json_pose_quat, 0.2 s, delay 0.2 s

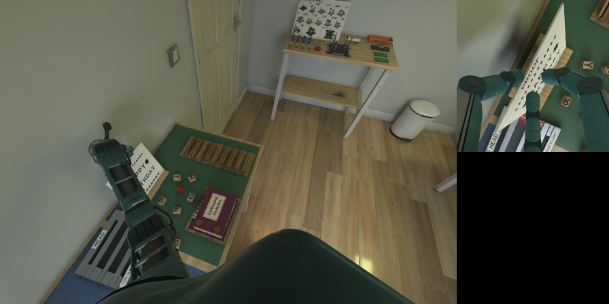R 688 -180 222, 30 -30 -91, -93 -30 -21, 26, tips 0 -21 152, 18 11 153, -18 11 152. Base. Head -52 52. Camera 77 -59 870, 39 -49 -78, -78 -62 0
{"arm": {"position": [0.688, -0.180, 0.222], "rotation": [0.028, 0.778, -0.590, 0.214], "gripper": 0.026, "thumb": [0.000, -0.021, 0.152], "index": [0.018, 0.011, 0.153], "middle": [-0.018, 0.011, 0.152]}, "base": [0.000, 0.000, 0.000], "head": [-0.899, 0.902]}

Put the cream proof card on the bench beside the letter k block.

{"arm": {"position": [0.699, -0.181, 0.195], "rotation": [0.045, 0.781, -0.589, 0.203], "gripper": 0.025, "thumb": [0.000, -0.020, 0.152], "index": [0.017, 0.010, 0.152], "middle": [-0.017, 0.010, 0.152]}}
